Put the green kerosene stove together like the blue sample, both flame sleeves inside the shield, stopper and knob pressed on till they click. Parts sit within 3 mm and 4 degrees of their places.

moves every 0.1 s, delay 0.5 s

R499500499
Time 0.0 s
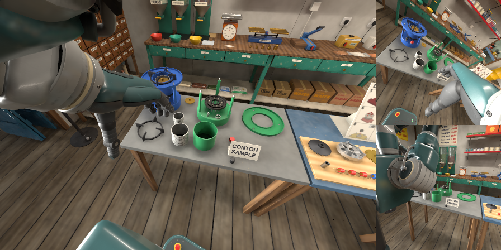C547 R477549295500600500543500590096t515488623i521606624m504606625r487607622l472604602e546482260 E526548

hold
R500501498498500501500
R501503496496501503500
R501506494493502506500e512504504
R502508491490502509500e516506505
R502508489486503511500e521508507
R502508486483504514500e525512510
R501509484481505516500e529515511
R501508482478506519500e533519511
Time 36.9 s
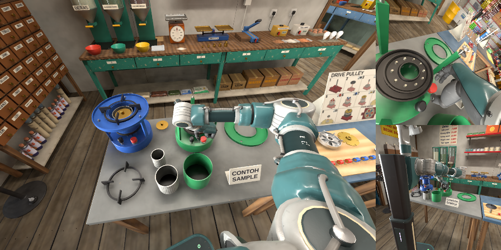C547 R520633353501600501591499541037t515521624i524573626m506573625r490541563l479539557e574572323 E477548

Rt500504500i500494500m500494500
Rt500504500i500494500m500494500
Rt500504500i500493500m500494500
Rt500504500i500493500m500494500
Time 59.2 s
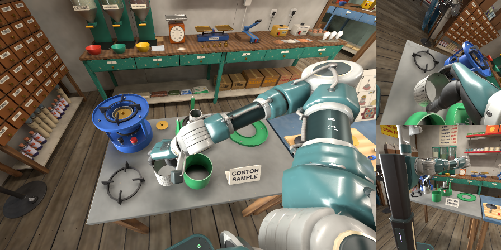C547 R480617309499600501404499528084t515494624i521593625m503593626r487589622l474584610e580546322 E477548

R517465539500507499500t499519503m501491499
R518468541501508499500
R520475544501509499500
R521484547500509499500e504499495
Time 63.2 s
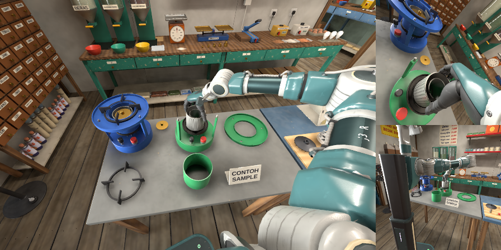C547 R509614373502600501423501564091t515489624i521595625m504595625r487590622l474585610e593544312 E477548

R469468515498496498500t500502501l499504498e469481519
R460475519497496498500
R454488522497497498500
R453501523498497498500
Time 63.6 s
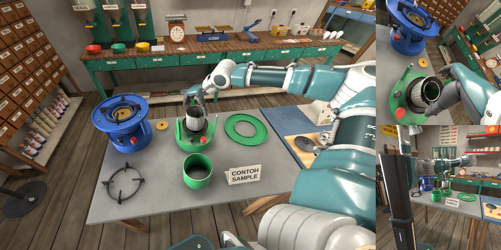C547 R508605373502600501423501563096t515485622i521605625m504605626r487601622l473597606e593541312 E477548

R455512522498496499500
R457521520498496499500
R462531517499497499500e453519517
R467538514499498499500e458521512
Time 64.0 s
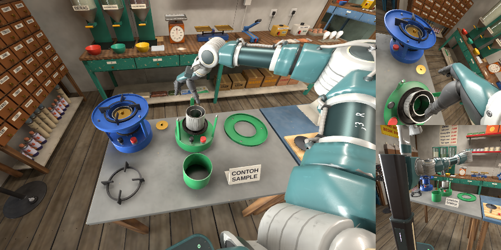C547 R497592379504600498420505559096t515486623i521603625m504607625r487608621l472604602e581534319 E477548

R474544511499498499500e462526510
R480547508499498499500e468531507
R486544504500498500500e476530505
R491538502500499500500e482525502
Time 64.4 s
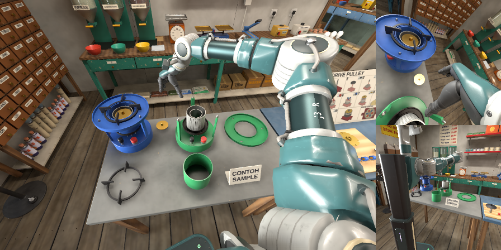C547 R481595387507600494417509555096t515487623i521602625m504607625r487608621l472605602e560536328 E477548

R495527500500499500500
R497517499
R499508498
hold
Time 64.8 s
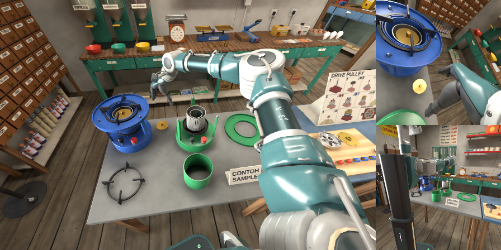C547 R467614393509599491415512552096t515487623i521602625m504607625r487608621l472605602e544546333 E477548

hold
hold
hold
Ri501504499m501500500r500492501l500499501
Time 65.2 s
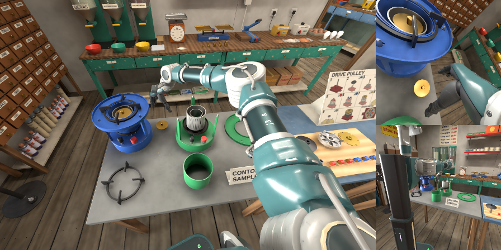C547 R465625394509599490414513550096t515487623i521602625m504607625r487608621l472605602e539553333 E477548

Rt500501500i502504499r500461497l502479507
Rm502499500r502436471l505448498
Ri502501500m502499501r503443452l507437471
Ri501500500r502471450l505457454
hold
Rr500500489l500499481
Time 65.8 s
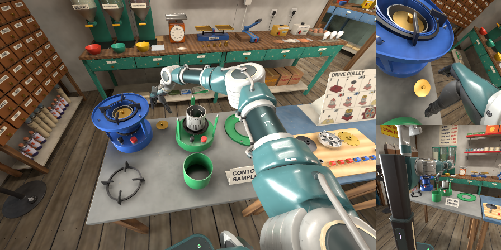C547 R465626394509599491414513550096t515487623i521602625m504607625r487608621l472605602e539553333 E477548

Rr500501497
Rr501500498l501500497
hold
hold
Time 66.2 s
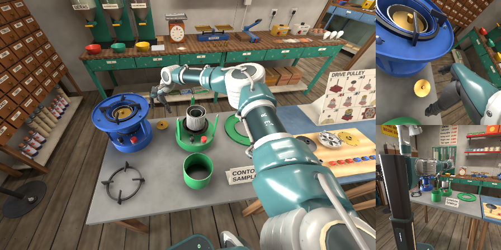C547 R465626394509599491414513550096t515488623i523606624m506607625r489541586l478544590e539553333 E477548

hold
hold
hold
hold
hold
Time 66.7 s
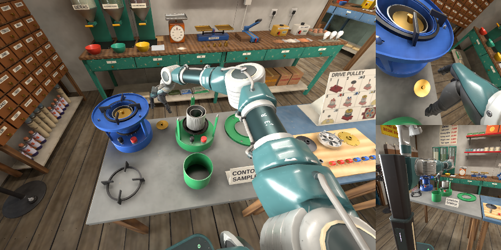C547 R465626394509599491414513550096t515488623i523605625m506606626r491540566l479539560e539553333 E477548

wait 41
R499501498t500504502i500499501m500499500
R499504498t500513502i500493501m500493500
R498508498t500517502i500488501m500488500
R498510498i500488500m500489500
R497512497t500510500i500490500m500489500
R498513497t500509500i500490500m500488500
R498513497t500511500i500489500m500488500
R498513498t500511500i500490500m500488500
R498513497t500509500i500489500m500488500
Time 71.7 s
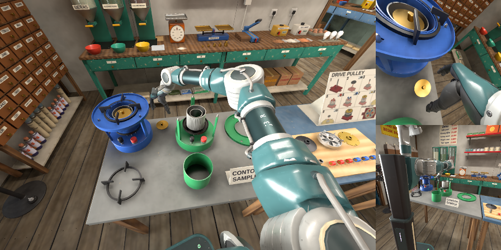C547 R464628394509599491414513550085t515499625i523597626m506600626r491540566l479539560e539554333 E477548

R498513497t500509500i500488500m500488500
R498513497t500499500i500499500m500499500
R498514497t501513497i500493498m500494498r500500499l500500498
R499513498t500502500i500497500m500497500r499500500l500500499
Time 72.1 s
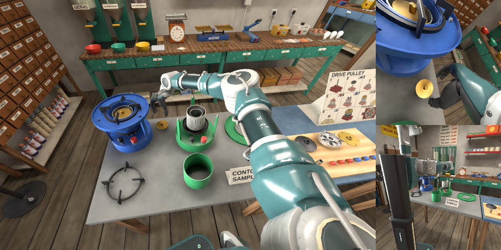C547 R464633394509599491414513550058t515511625i523584626m506585626r491540566l479539560e537558333 E477548

R500513499t500507498i500495499m500496499
R500513499t501521493i499488497m500489496r500501498l500500499e492509498
R499512498t500502500i500499500m500499500r500500501l500500501e492508498
R499513497t501513497i499493499m500493499r500500499l500500499e491510499
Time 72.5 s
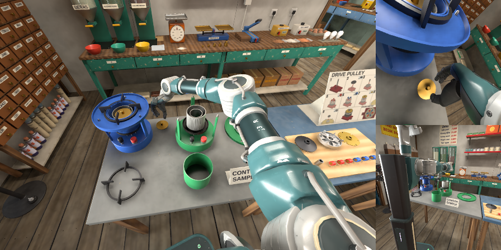C547 R463639393509599491414513550036t515521625i523571626m506573626r491540566l479539560e536562333 E477548

R500513498t499487504i501506502m500504503r500500502l500500501
R500511499r500500501
R500509498i501506501
R499506498
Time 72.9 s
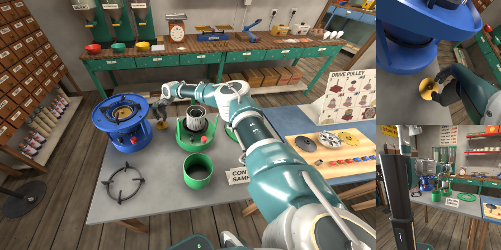C547 R463645393509599491414513550022t516530623i523566624m506568624r490540565l479539559e534565332 E477548

R499503498
R499501498
hold
R500500498m500501500
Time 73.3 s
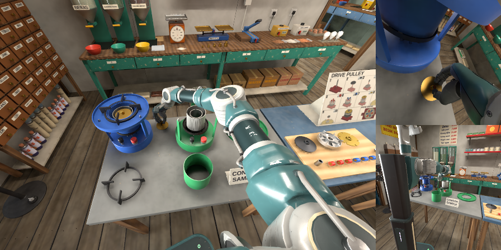C547 R463651393509599491414513550021t515530624i523566625m506566625r490540566l478539559e532569331 E477548

hold
Rm500502500
hold
hold
Rt500506500i500496501m500496501
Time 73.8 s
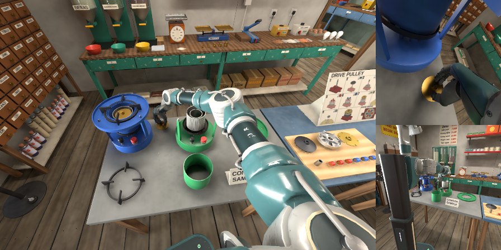C547 R463653393509599491414513550027t515525625i524568625m506567625r490540566l478539560e531571331 E477548

Ri500496500
Ri500495500m500496500
Rt500505500i500493500m500494500
Rt500505500i500495500m500495500
Rt500500499i500495500m500495500
R500500498t500502499i500498499m500499499
Rt502519493i498491497m500493496r500500498l501500499
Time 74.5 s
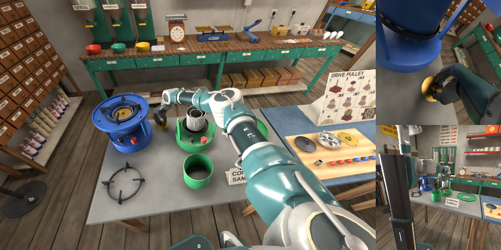C547 R463653393509599491414512550020t515530625i524565626m506565626r490540566l478539560e531571331 E477548

Rt504536484i497483493m499485492r500500497l501500497
Rt505536482i497482492m499485492
R500497498i496479491r500500497
R500493497t508530483i495476488m500494496r500500497l501501497
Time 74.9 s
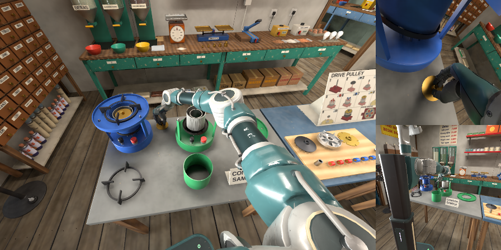C547 R463653393509599491414513550012t515532624i524559626m506559625r490540566l478539560e531571331 E477548

R500486498t510531482i494472486m500491495
R500481499t508529485i500472488m500492497r500500497
R500480499t506525488i498473489m500494498r500500497l500500498
R500485498t506520491i495479492m501496499l500500498
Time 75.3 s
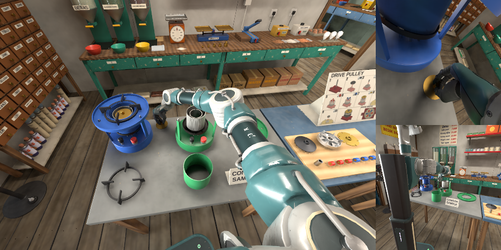C547 R463653394509599491414512550000t512541622i525560626m505549620r490540564l479539557e531571331 E477548

R499491498t505515494i494482493m500499499r500501497l500500498
R499495498t505509497i494486495m500501501l500501498
Rt504504499i497487496m500504502
Rt505503499i498489496m501505502r499501499
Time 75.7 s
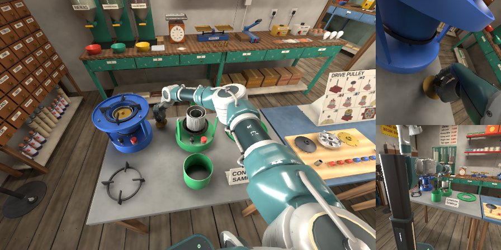C547 R463649393509599491414513550000t513543621i525561626m505548620r490540561l479540554e533568332 E477548

Rt504502499l500501499
Rr500502499
Rt504510497i497487495m500499500l500501500
Rt505519493i497485494m499495498r500501500
